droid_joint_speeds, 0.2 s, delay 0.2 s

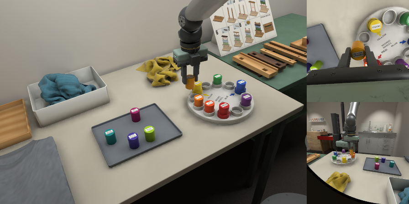R joints 39 36 -34 102 26 49 15, 264 -469 886, 0 -1 -100, -98 18 0, 33. Torso joints 481. Base. Camera 715 156 1361, -34 -73 -60, -87 48 -9

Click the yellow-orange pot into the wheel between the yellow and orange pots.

[0.05, 0.04, 0.03, 0.02, 0.03, -0.06, -0.06, 0.79, 0.000, 0.000, 0.000, 0.00]
